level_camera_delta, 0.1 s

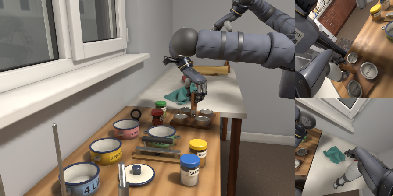R 358 81 1212, 0 100 0, -78 0 62, 96, tips 15 -12 123, 21 106 124, 4 106 125, -13 107 122, -28 104 102. L 196 311 1015, 0 100 1, -70 -1 71, 19, tips 16 -28 125, 21 -62 126, 4 -61 125, -13 -56 122, -27 -58 109. Camera 413, -1 28 96, 100 3 0

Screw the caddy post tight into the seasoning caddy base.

R500500499 L502499499499502500503t499502500i500497500m500497500r500497500l500497500
